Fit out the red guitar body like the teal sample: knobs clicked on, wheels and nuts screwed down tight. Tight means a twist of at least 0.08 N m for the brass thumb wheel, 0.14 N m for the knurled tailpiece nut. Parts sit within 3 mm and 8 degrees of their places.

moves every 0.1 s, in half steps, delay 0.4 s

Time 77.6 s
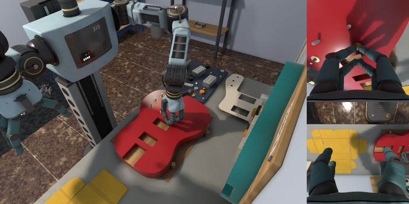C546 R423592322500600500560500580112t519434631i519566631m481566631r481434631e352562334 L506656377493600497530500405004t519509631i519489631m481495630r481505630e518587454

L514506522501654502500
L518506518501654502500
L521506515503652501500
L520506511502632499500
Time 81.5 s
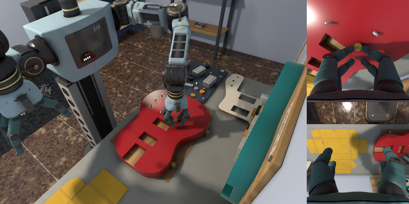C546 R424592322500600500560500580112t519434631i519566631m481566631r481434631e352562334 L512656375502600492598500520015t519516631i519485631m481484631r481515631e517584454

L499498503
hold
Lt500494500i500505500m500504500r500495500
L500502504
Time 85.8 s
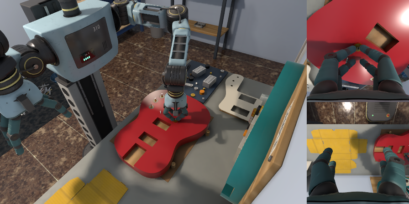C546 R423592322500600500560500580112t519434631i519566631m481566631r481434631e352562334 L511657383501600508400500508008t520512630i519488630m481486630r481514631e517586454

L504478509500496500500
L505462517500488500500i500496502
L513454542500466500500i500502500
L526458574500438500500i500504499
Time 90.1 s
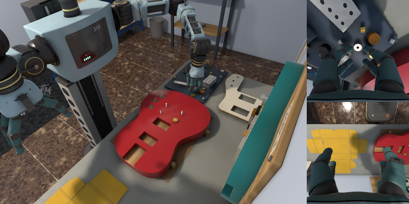C546 R424592322500600500560500580112t519434631i519566631m481566631r481434631e352562334 L537665436491600499508500400021t519519631i519481631m481481631r481519631e521588507

Lm500505500r500494500
Lm500505500r500494500
Li500501499m500505500r500494500
Lm500505500
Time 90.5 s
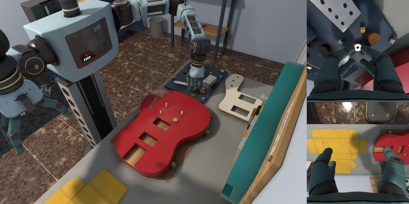C546 R424592322500600500560500580112t519434631i519566631m481566631r481434631e352562334 L537665436491600499509500400012t519513632i519485632m481487631r481512631e521588507

Lm500505500
Lt500495498i500507498m500504498r500495497
Lt500493497i500511496m500507496r500491495
L498496501
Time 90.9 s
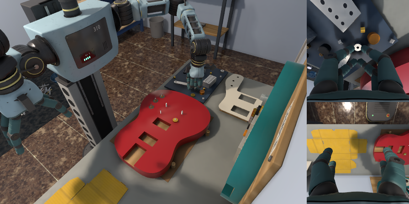C546 R424592322500600500560500580112t519434631i519566631m481566631r481434631e352562334 L537665436491600499509500400013t519514632i519485632m481492631r481506632e521588507

L498488501t500495498i500509497m500508496r500491496
L491476504t500496499i500507498m500509496r500490496
L474464511t500495498i500509496m500510495r500489494
L446462520t500494498i500510496m500512495r500488494
L413468530m500512494
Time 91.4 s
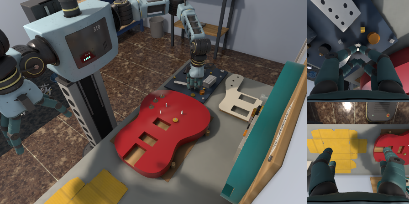C546 R424592322500600500560500580112t519434631i519566631m481566631r481434631e352562334 L537664436491600499509500400003t519510630i519491630m481493631r481505631e521587507

L388480538r500488494
L373494544i500510495
L373506544
L385518541
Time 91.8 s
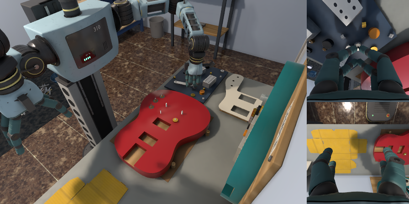C546 R424592322500600500560500580112t519434631i519566631m481566631r481434631e352562334 L532660437492600499509500400003t519510630i519491630m481493631r481504631e519586511

L409524531e488504522
L439526521
L466524512
L485522506
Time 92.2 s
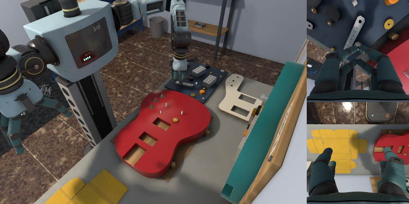C546 R424592322500600500560500580112t519434631i519566631m481566631r481434631e352562334 L515658443492600499509499400003t519510630i519491630m481493631r481504631e515587518

L493518505
hold
hold
hold
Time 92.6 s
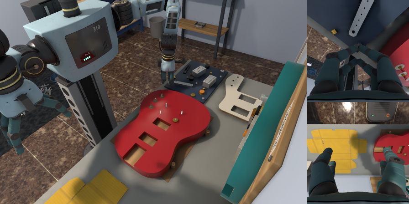C546 R424592322500600500560500580112t519434631i519566631m481566631r481434631e352562334 L504662447492600499509500400003t519510630i519491630m481493631r481504631e513588521

L498500501
hold
Lt499495498i500508496m500509495r500491495
Lt499502499i500499499m500499498r500502498
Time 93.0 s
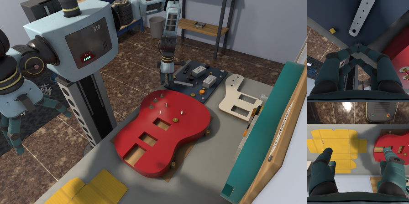C546 R424592322500600500560500580112t519434631i519566631m481566631r481434631e352562334 L503664447491600499508500400003t519510630i519491630m481493631r481504631e514588521

Lt500510501i500489501m500488501r500514501
Lt500513501i500486502m500485501r500518501
Lm500487501
hold
Li500497500
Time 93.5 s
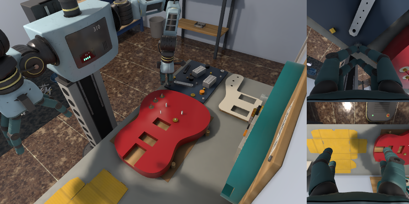C546 R424592322500600500560500580112t519434631i519566631m481566631r481434631e352562334 L503664447491600499509500400003t519510630i519491630m481492630r481505630e514588521

hold
L499494503
L499484503
L504472498500508500500
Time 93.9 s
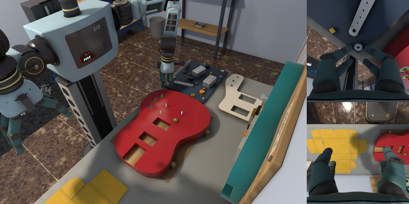C546 R424592322500600500560500580112t519434631i519566631m481566631r481434631e352562334 L503665447491600499509500400030t519523631i519478631m481478631r481523631e514588521

L512460493500522500500
L528458484500552500500
L550462475500586500500
L568472465500614500500
L583482459500632500500e531484435
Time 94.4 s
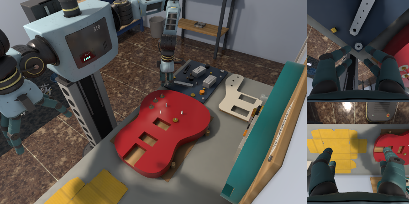C546 R424592322500600500560500580112t519434631i519566631m481566631r481434631e352562334 L503662447491600499507500400030t519523631i519477631m481477631r481523631e513587521

L591490453500642500500e532486430
L597498451500648500500e529486429
L594506450497644499500
L588510451497632499500
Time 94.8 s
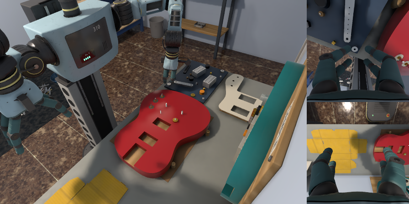C546 R424592322500600500560500580112t519434631i519566631m481566631r481434631e352562334 L511656443492600503462500408030t519523631i519477631m481477631r481523631e517585515

L574516459497610499500
L556522468499582498500
L535522479499552498500
L518516490499528498500
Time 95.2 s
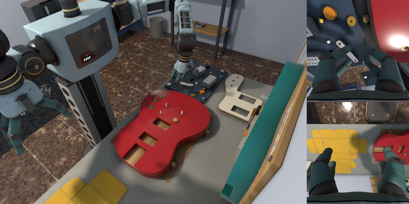C546 R424592322500600500560500580112t519434631i519566631m481566631r481434631e352562334 L527656435496600508407499462030t519523631i519477631m481477631r481523631e521584504

hold
hold
hold
hold
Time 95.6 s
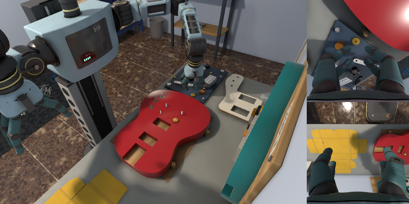C546 R424592322500600500560500580112t519434631i519566631m481566631r481434631e352562334 L536659430500600509400499505030t519523631i519477631m481477631r481523631e523585498

hold
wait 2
L498510501
L498522501
L498532501
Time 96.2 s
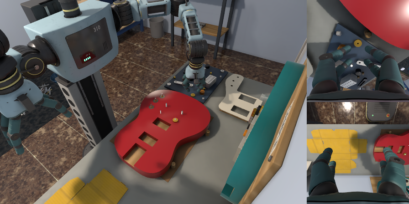C546 R424592322500600500560500580112t519434631i519566631m481566631r481434631e352562334 L536660430501600509400500509030t519523631i519477631m481477631r481523631e523585498

L499534503
L501524502
L501514502
hold
hold
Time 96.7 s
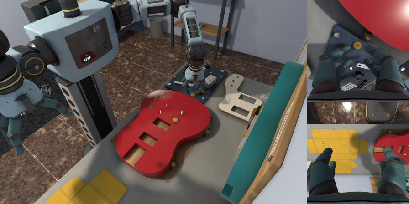C546 R424592322500600500560500580112t519434631i519566631m481566631r481434631e352562334 L536663429500600509400500509030t519523631i519477631m481477631r481523631e523586497

hold
Lt500495500i500505500m500505500r500494500
hold
Lt500495500i500505500r500494500
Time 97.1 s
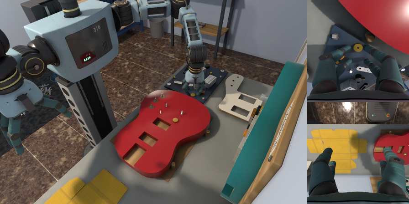C546 R424592322500600500560500580112t519434631i519566631m481566631r481434631e352562334 L536666429501600509400500509030t519523631i519477631m481477631r481523631e523588497

Lt500495500i500505500m500505500r500494500
Lt500495500i500505500r500494500
Lt500495500i500505500m500505500r500494500
Lt500501500i500501500m500505500r500494500
Li500500499r500494499
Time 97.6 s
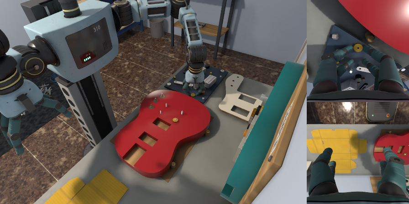C546 R424592322500600500560500580112t519434631i519566631m481566631r481434631e352562334 L536666429501600509400500509020t519518631i519482631m481482631r481517631e523588497

Lm500505500r500494499
Lm500505500r500495500
Lt500499500m500505500
Lm500505500
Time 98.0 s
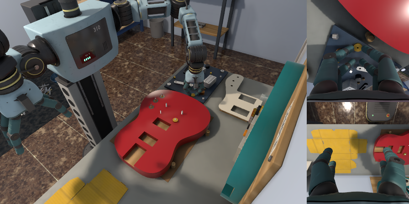C546 R424592322500600500560500580112t519434631i519566631m481566631r481434631e352562334 L536666429501600509400500509016t519516631i519484632m481487631r481510631e523588497

Lt500498499i500503499m500503499r500497499
Lt500494498i500509497m500508496r500491496
L499498503
L499490503
L498480501t500496499i500506499m500508497r500491496
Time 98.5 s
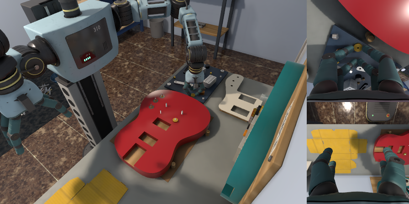C546 R424592322500600500560500580112t519434631i519566631m481566631r481434631e352562334 L536666429501600509400500509017t519516631i519483631m481492631r481506632e523588497

L495458498500490500500t500496499i500505499m500510496r500489495
L487442495500476500500t500496499i500505498m500512495r500488494
L472436484500442500500t500500502i500499503m500503500r500499500e500474496
L455440471500408500500t500500502i500499503e502474484
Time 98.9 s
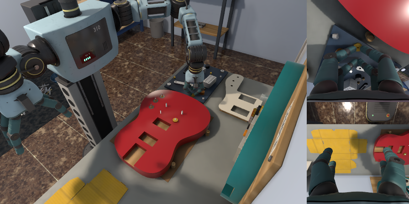C546 R424592322500600500560500580112t519434631i519566631m481566631r481434631e352562334 L536666430501600509400500509006t519512630i519490629m481493631r481505631e523587497

L444450458500380500500t500499502r500499500e504476468
L436462451500364500500t500496500i500503501e505488465
L448474459500390500500t500499500i500501500r500497499e504492468
L468486476500430500500t500495498i500507497m500511496r500491496
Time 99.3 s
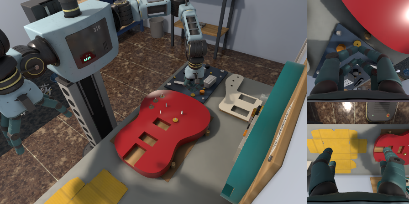C546 R424592322500600500560500580112t519434631i519566631m481566631r481434631e352562334 L535658429500600508400500497000t519508629i519494629m481493631r481505631e523585497

Lt500492496i500513493m500517492r500485492
L496498500i500512494m500516492
Lt500498499i500504498m500507497r500493497
Lt500499499m500506497r500495497
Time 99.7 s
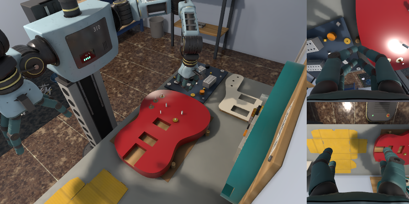C546 R424592322500600500560500580112t519434631i519566631m481566631r481434631e352562334 L525651421494600506427500432000t519507631i519493631m481493632r481506632e524582492

Li500503498
L502498506500508500500t500500499i500501499m500504497r500497497
L508494510500520500500t500507500i500493500m500494499r500505499
L519496520500544500500t500514501i500485501m500485500r500515500
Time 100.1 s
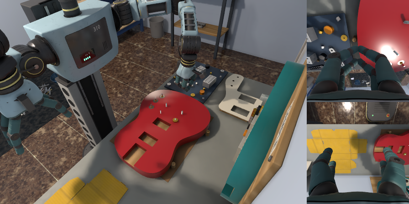C546 R424592322500600500560500580112t519434631i519566631m481566631r481434631e352562334 L524651420494600506432500426000t519507631i519494630m481494632r481506632e524582492

L533504532500574500500t500515501i500483501m500482500r500517500
L545520542500598500500m500487500
L553536545500612500500i500494500
L549546540500604500500t500501500r500502500
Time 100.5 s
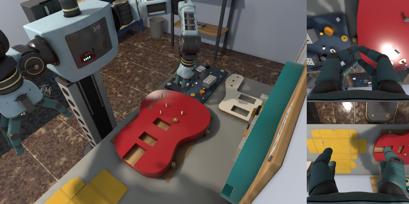C546 R424592322500600500560500580112t519434631i519566631m481566631r481434631e352562334 L525650421494600506426500433009t519514631i519488630m481489631r481511631e524582493

L538550530500580500500
L524542520500552500500
L511526511m500501500
hold
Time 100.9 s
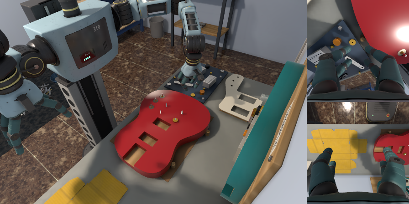C546 R424592322500600500560500580112t519434631i519566631m481566631r481434631e352562334 L532654426498600508403500475031t519524631i519477631m481477631r481524631e523583496

hold
L499500503
hold
hold
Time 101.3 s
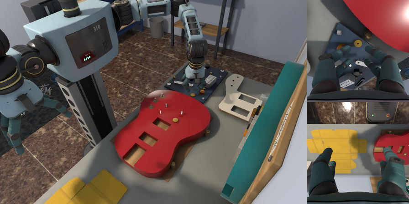C546 R424592322500600500560500580112t519434631i519566631m481566631r481434631e352562334 L536660430500600509400500504031t519523631i519477631m481477631r481524631e523586498

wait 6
L498510501
L498522501e504504488
L498532501e503504486
L498534501
L499526503
hold
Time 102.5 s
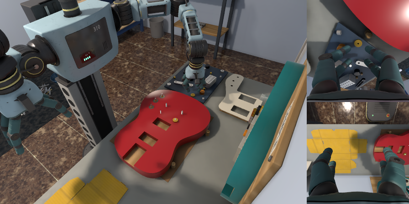C546 R424592322500600500560500580112t519434631i519566631m481566631r481434631e352562334 L536661430500600508400500504031t519523631i519477631m481477631r481524631e523586498

hold
hold
hold
Lt500495500i500505500m500505500r500495500
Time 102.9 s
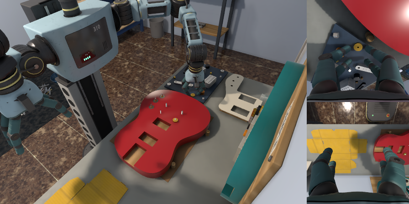C546 R424592322500600500560500580112t519434631i519566631m481566631r481434631e352562334 L536666429500600509400500504031t519523631i519477631m481477631r481524631e523587496

L498500501502500499500
Lt500495500i500505500m500505500r500495500
Lt500495500i500505500m500505500r500495500
Lt500495500i500505500m500505500r500495500
Lt500495500i500505500m500505500r500495500
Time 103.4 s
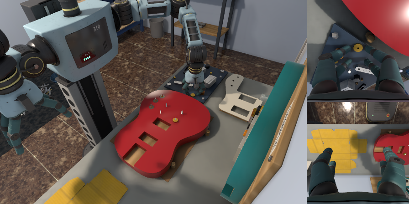C546 R424592322500600500560500580112t519434631i519566631m481566631r481434631e352562334 L536666430500600508400500504029t519522631i519477631m481478631r481523631e523587497

Lt500499500i500501500m500505500r500495500
Lm500505500r500495500
Lt500500499i500500499m500505500r500495500
Lm500505500r500495500
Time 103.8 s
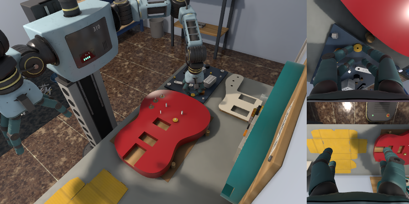C546 R424592322500600500560500580112t519434631i519566631m481566631r481434631e352562334 L536666429500600509400500504017t519516631i519483631m481485631r481516631e523587496

L499500503m500505500r500495500
Lm500505500r500495500
Lt500498499i500504499m500503498r500497498
Lt500495498i500509497m500507496r500493496
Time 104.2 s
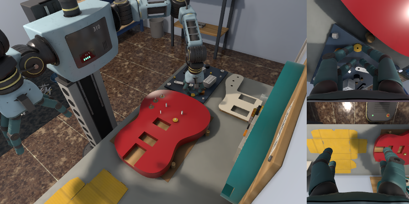C546 R424592322500600500560500580112t519434631i519566631m481566631r481434631e352562334 L536666429500600509400500504017t519516631i519483631m481491631r481510631e523587496

L499494503
L498486501t500495499
L497470499500496500500
L494450496500488500500t500497500i500504499m500507497r500492497
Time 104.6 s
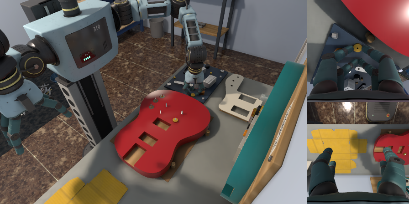C546 R424592322500600500560500580112t519434631i519566631m481566631r481434631e352562334 L536666430500600509400500504015t519515630i519484631m481494630r481507631e523587496

L482438488500462500500t500497499i500504499m500509496r500490496
L465436478499428498500t500499502i500498503m500502501r500498501
L449446465500394500500i500498503
L440454454500372500500t500499502i500499503
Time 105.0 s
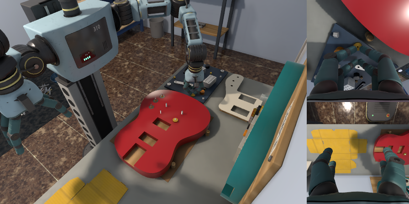C546 R424592322500600500560500580112t519434631i519566631m481566631r481434631e352562334 L536663429500600509400500502003t519510629i519491628m481494630r481506630e523586497

L446468458500384500500t500496500i500502501e504490472
L464482471500424500500t500495500i500504500r500497499e502490480
Li500505500
Lt500497498i500506497m500508496r500491496
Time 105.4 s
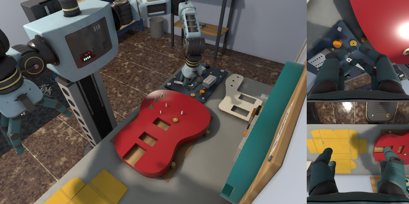C546 R424592322500600500560500580112t519434631i519566631m481566631r481434631e352562334 L529653424497600508410500456003t519509631i519490631m481494632r481507632e524583495

L499498503t500495497i500508496m500510495r500489495
Lt500496499i500505498m500507497r500492497
Lt500497499
L502498506500510500500t500500499i500501499m500503498r500497498
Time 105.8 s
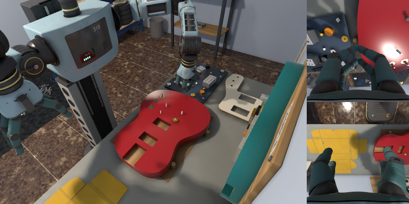C546 R424592322500600500560500580112t519434631i519566631m481566631r481434631e352562334 L525651421494600507429501430000t519506632i519492632m481494632r481507632e524582492

L509496511500526500500t500509500i500493500m500492499r500508499
L523500523500554500500t500516500i500486500m500484499r500516499
L536508535500582500500t500516501i500485501m500484500r500516500
L547524541498604501500t500510500i500490500r500511500
L550540542498614501500r500505500
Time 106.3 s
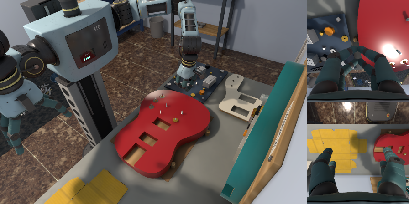C546 R424592322500600500560500580112t519434631i519566631m481566631r481434631e352562334 L525651421494600507429501430000t519506631i519493631m481494632r481506632e524582492

L545548535500598500500
L530550526500572500500
L518538516500542500500
hold
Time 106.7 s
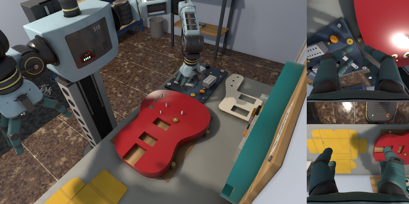C546 R424592322500600500560500580112t519434631i519566631m481566631r481434631e352562334 L531653426497600508405500468029t519523631i519478631m481478631r481522631e523584496

hold
hold
L498500501
hold
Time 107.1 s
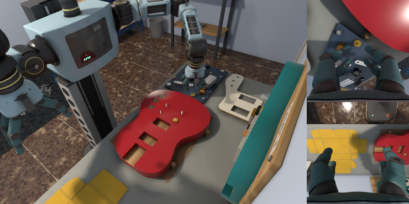C546 R424592322500600500560500580112t519434631i519566631m481566631r481434631e352562334 L536660429500600509400500505030t519523631i519477631m481477631r481523631e523586498

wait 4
L501510502
L501522502
L501532502e502504490
L498534501
L498524501499500498500
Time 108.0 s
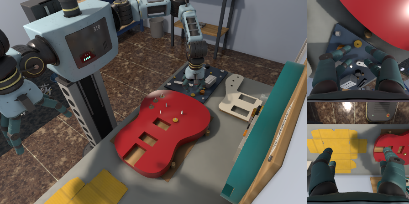C546 R424592322500600500560500580112t519434631i519566631m481566631r481434631e352562334 L536661430500600509400500508030t519523631i519477631m481477631r481523631e523586498

hold
L499504503
L499504503
hold
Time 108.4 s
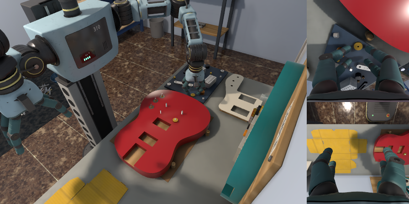C546 R424592322500600500560500580112t519434631i519566631m481566631r481434631e352562334 L536665430500600509400500508030t519523631i519477631m481477631r481523631e523587497

hold
L499500503
L499496503
L499494503
hold
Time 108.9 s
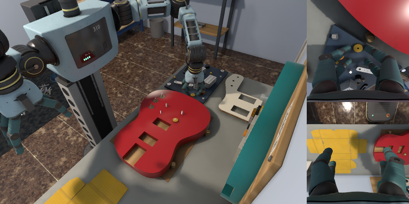C546 R424592322500600500560500580112t519434631i519566631m481566631r481434631e352562334 L536666430501600508400500508030t519523631i519477631m481477631r481523631e523587497

hold
hold
hold
hold
Lt500495500i500505500m500506500r500494500
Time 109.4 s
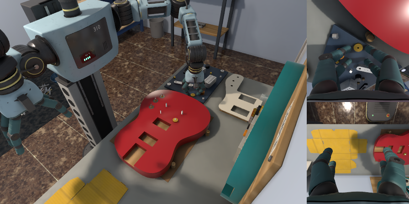C546 R424592322500600500560500580112t519434631i519566631m481566631r481434631e352562334 L536666430501600508400500508030t519523631i519477631m481477631r481523631e523587497

hold
Lt500495500i500505500
Lt500495500i500505500m500506500r500494500
Lt500495500i500505500m500506500r500494500
Lt500495500i500505500m500506500r500494500
Lt500495500i500505500m500506500r500494500
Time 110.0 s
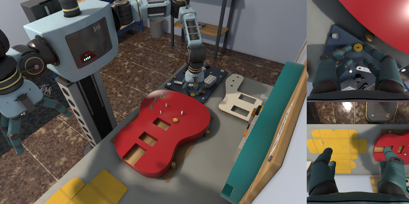C546 R424592322500600500560500580112t519434631i519566631m481566631r481434631e352562334 L536666430501600508400500508022t519519631i519481631m481481631r481519631e523587497

Lt500501500i500500499m500506500r500494500
Lt500501500m500506500r500494500
Lm500506500r500494500
Lt500494498i500507498m500505497r500495497
